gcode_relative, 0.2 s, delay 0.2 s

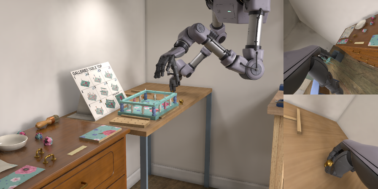R 135 -674 25, 0 0 -100, 0 -100 0, 19, tips 15 30 125, 22 64 125, 5 64 126, -11 40 61, -27 38 56. L 466 288 316, 12 34 -93, -88 -40 -26, 96, tips 15 12 123, 26 -105 124, 5 -106 125, -16 -106 122, -40 -102 103. Base. Camera 910 1766 604, -21 -95 -23, -98 22 -1

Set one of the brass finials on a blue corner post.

T1 G91 G1 X0.1 Y0.6 Z6.2 A0.0 B0.0 C1.0 S4.2
T1 M100 (ring) 0.0 1.0 -2.4
T1 M100 (little) 0.0 0.5 -1.5
